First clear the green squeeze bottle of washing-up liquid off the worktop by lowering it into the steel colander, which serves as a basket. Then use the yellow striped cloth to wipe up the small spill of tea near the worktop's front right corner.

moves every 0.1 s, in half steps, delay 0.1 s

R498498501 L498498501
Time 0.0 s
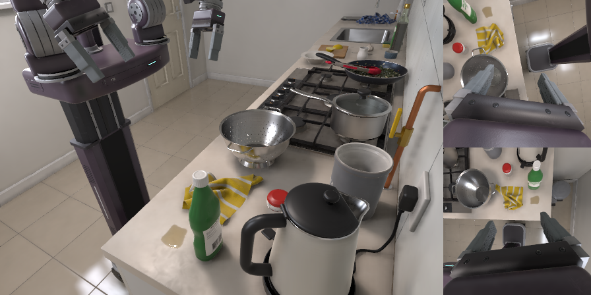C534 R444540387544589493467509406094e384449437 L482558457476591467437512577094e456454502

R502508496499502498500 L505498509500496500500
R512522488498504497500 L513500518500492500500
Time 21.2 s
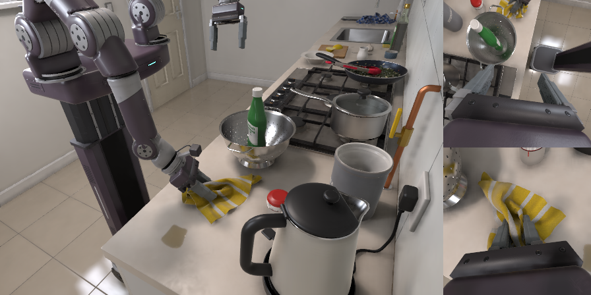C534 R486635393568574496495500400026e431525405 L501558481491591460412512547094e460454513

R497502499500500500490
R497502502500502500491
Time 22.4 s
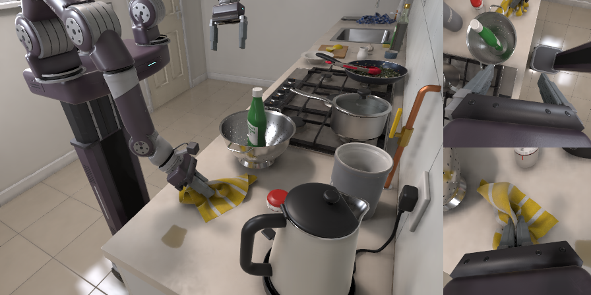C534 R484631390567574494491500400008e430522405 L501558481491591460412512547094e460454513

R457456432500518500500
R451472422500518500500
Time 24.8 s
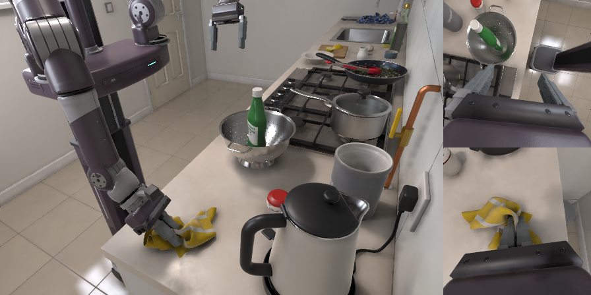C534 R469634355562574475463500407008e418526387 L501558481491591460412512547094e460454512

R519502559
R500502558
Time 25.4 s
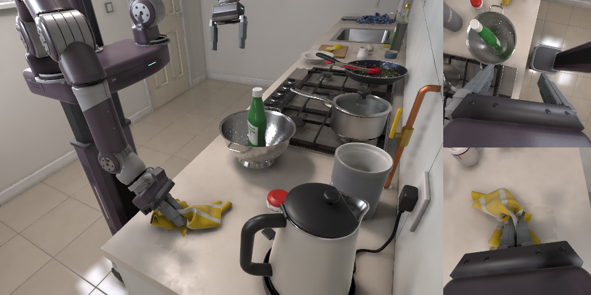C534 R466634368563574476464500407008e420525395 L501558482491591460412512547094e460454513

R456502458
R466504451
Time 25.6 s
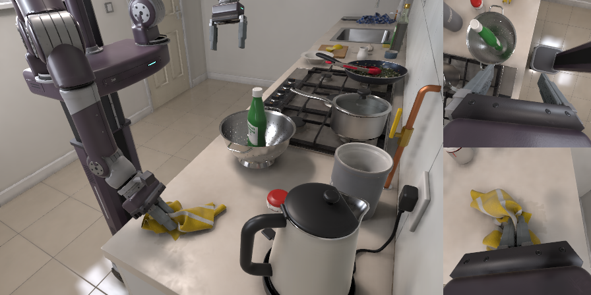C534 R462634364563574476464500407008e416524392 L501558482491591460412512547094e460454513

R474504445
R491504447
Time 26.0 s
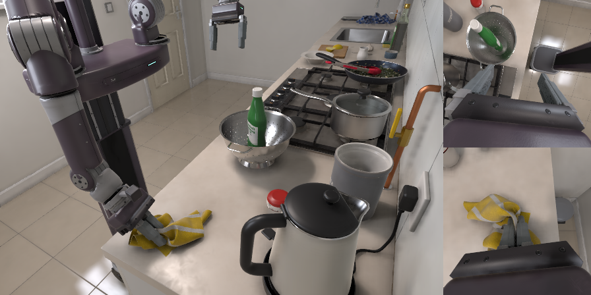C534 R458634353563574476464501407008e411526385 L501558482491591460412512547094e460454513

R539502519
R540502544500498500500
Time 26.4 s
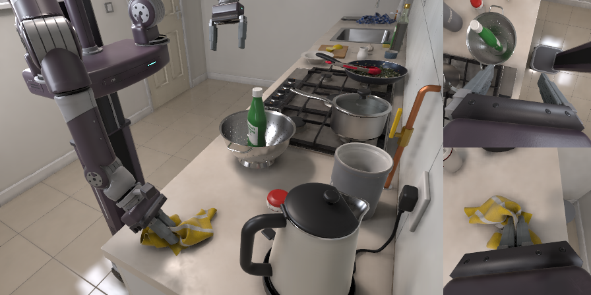C534 R465634355562574476464500407008e416526387 L501558481491591460412512547094e460454512

R535502574500490500500
R539502577502486499500
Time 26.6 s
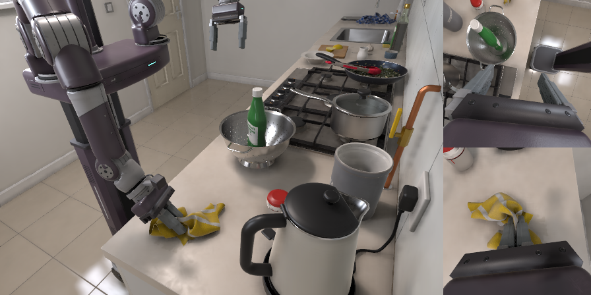C534 R470634364563574477466499406008e419525392 L501558481491591460412512547094e460454513

R544502581502482499500
R543502584502480499500
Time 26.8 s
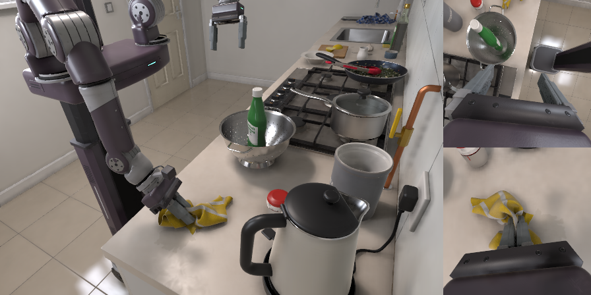C534 R474634372564574480471500404008e422525396 L501558481491591460412512547094e460454513

R541502585502480499500
R538502580503482501500
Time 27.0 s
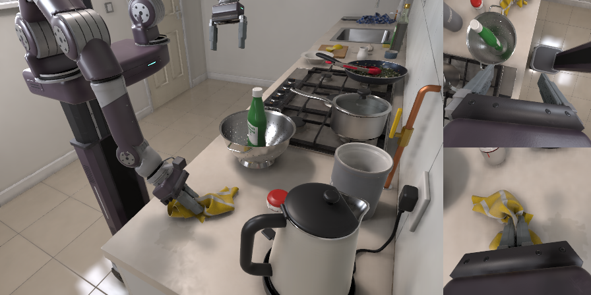C534 R479634380566574485478500402008e425525400 L501558481491591460412512547094e460454513

R536502572503484501500
R526502555502488499500
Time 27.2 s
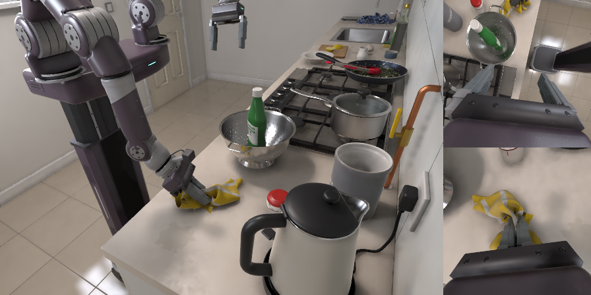C534 R483634387566574488483500401008e428525404 L501558481491591460412512547094e460454513

R514502536502492499500
R505502520
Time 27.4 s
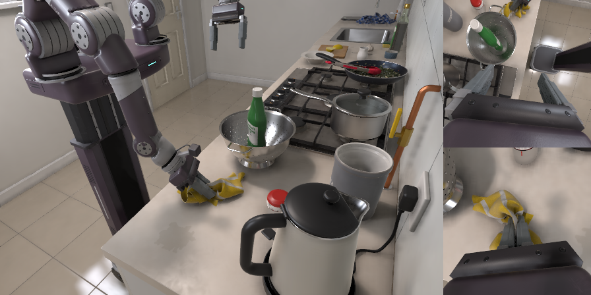C534 R486634393567574492488500401008e430525407 L501558481491591460412512547094e460454513

hold
hold
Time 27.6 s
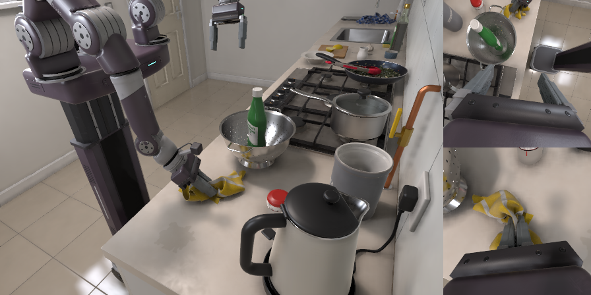C534 R487634394567574493489500401008e431525408 L501558481491591460412512547094e460454513

R498498501500500500540
R498498504500500500540
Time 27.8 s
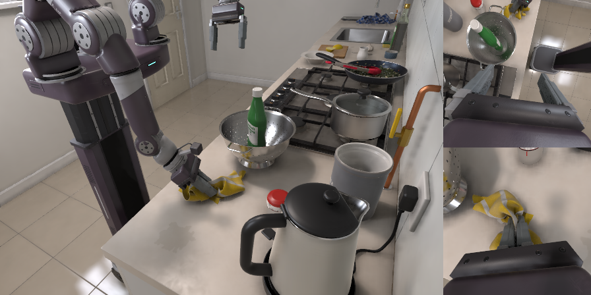C534 R487634394567574493489500401008e431525408 L501558481491591460412512547094e460454513

R498496504500498500540
R497492502500498500529
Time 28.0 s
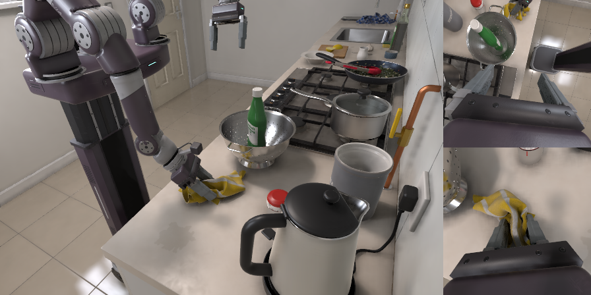C534 R487634395567574493489500401048e431525408 L501558481491591460412512547094e460454513

R494480501
R489464502
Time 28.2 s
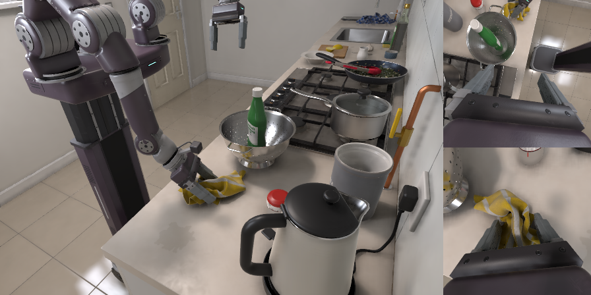C534 R486633395567574493489500401069e431524408 L501558481491591460412512547094e460454513

R480438502
R471420501500502500500e481420500 Le501500497
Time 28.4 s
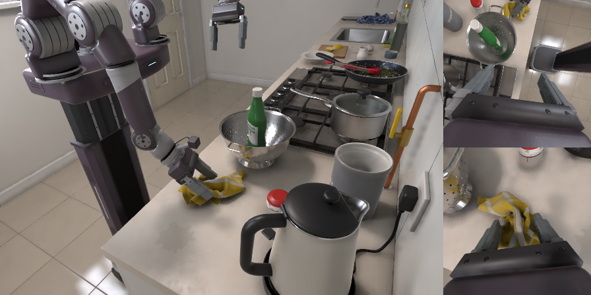C534 R485628395567574493489500401069e430521408 L501558481491591460412512547094e460453513

R461416489500504500500e476416496 Le500500500
R452424475501508502500
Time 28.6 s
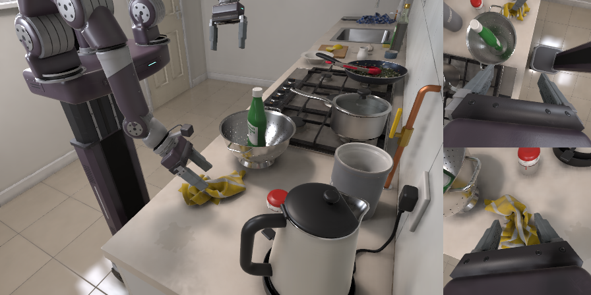C534 R481619395567574492488500401069e427512409 L501558481491591460412512547094e460453513

R443440460501512502500
R435454446500516500500
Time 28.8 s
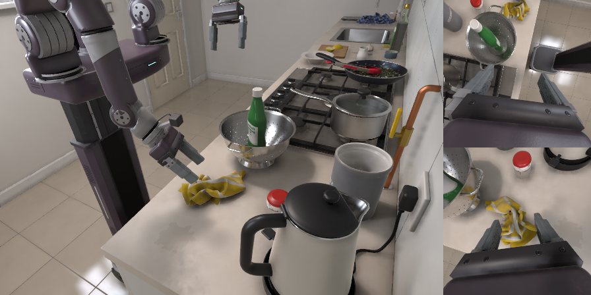C534 R476611391566574490485500401069e423503408 L501558481491591460412512547094e460454513

R431462439500518500500
R430466437501520502500
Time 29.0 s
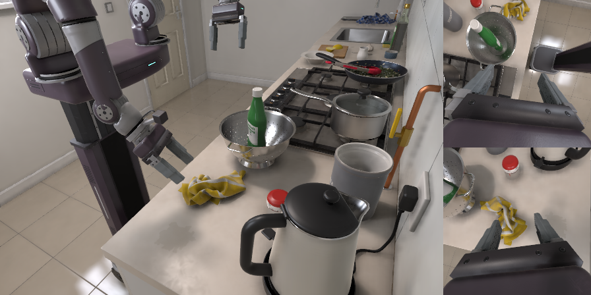C534 R469607385565574486478500402069e418498406 L501558481491591460412512547094e460454513

R428466438501520502500
R429466440499518503500
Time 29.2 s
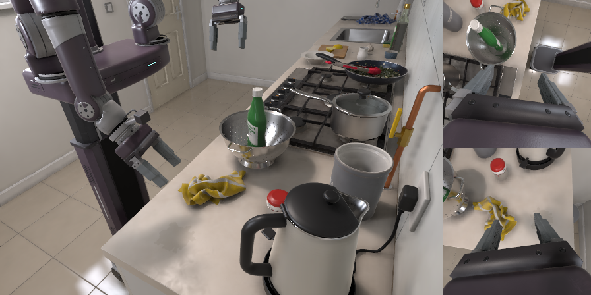C534 R461603378564575482471501404069e412494404 L501558481491591460412512547094e460454513

R428464438499520503500
R430464437499520503500
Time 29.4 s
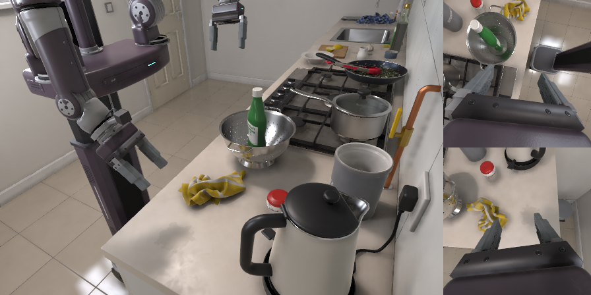C534 R453599371562575477465501406069e407490402 L501558481491591460412512547094e460454513

R434468441498518501500
R440472447498516501500
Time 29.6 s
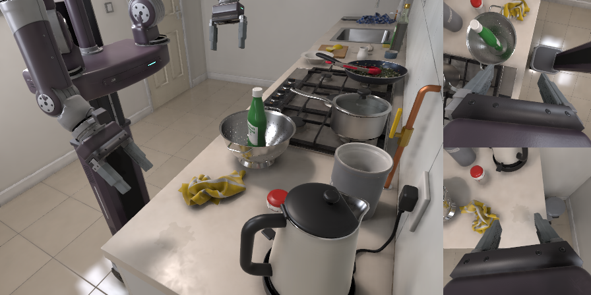C534 R446595365560575473458500409069e402487401 L501558481491591460412512547094e460454513

R456480461499512503500
R471486475501508502500
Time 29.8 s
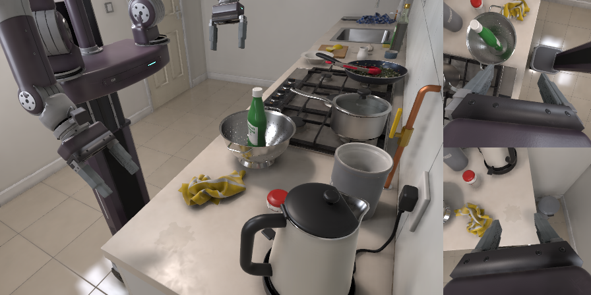C534 R440593360558575470454500411069e398484399 L501558481491591460412512547094e460454513

R487492489
hold
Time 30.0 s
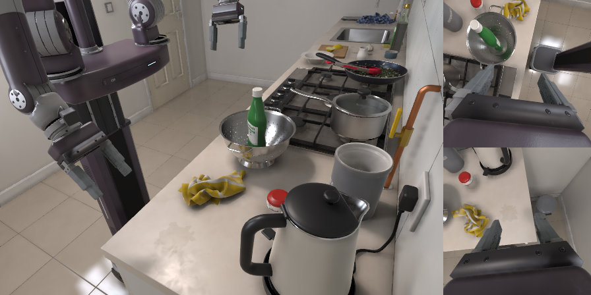C534 R438591357558576469452501412069e397483399 L501558481491591460412512547094e460454513

R498498501498502501500
hold
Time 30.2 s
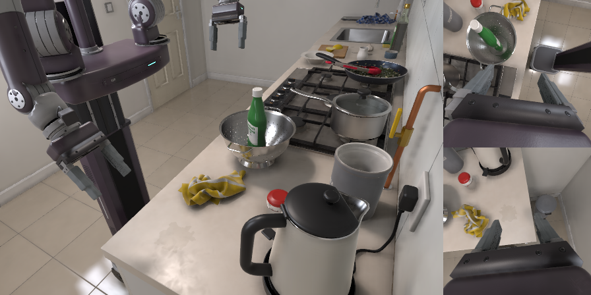C534 R438591357557576468451500413069e396483399 L501558481491591460412512547094e460454513

hold
hold
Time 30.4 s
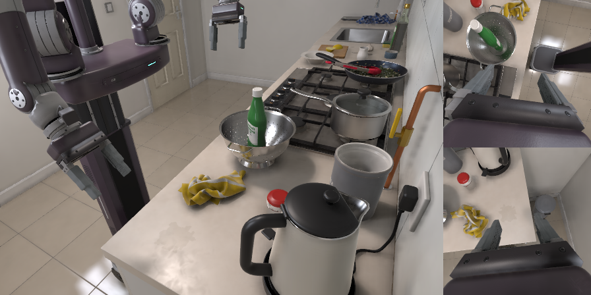C534 R437591357557576468451500413069e396483399 L501558481491591460412512547094e460454513

hold
hold
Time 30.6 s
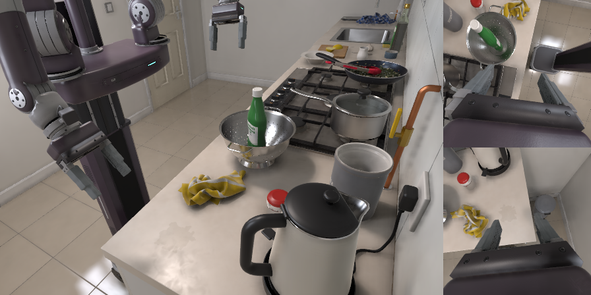C534 R437591357557576468451500413069e396483399 L501558481491591460412512547094e460454513

hold
hold
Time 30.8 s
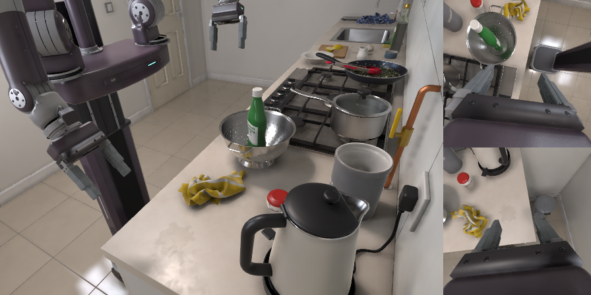C534 R437591357557576468451500413069e396483399 L501558481491591460412512547094e460454513

hold
hold
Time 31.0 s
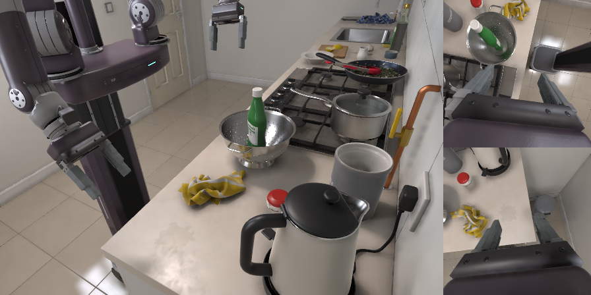C534 R437591357557576468451500413069e396483399 L501558481491591460412512547094e460454513

hold
hold
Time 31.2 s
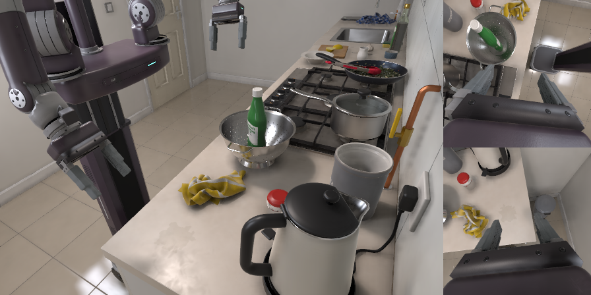C534 R437591357557576468451500413069e396483399 L501558481491591460412512547094e460454513

hold
hold
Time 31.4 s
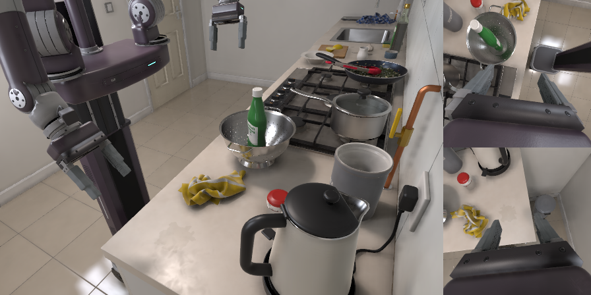C534 R437591357557576468451500413069e396483399 L501558481491591460412512547094e460454513

hold
hold
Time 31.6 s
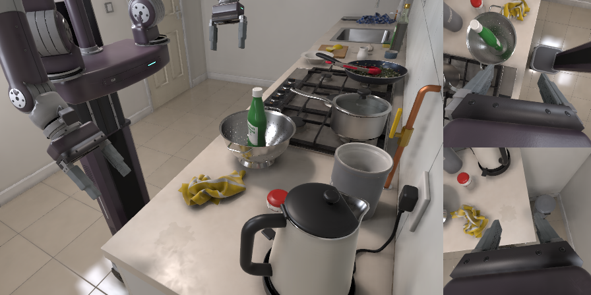C534 R437591357557576468451500413069e396483399 L501558481491591460412512547094e460454513

done
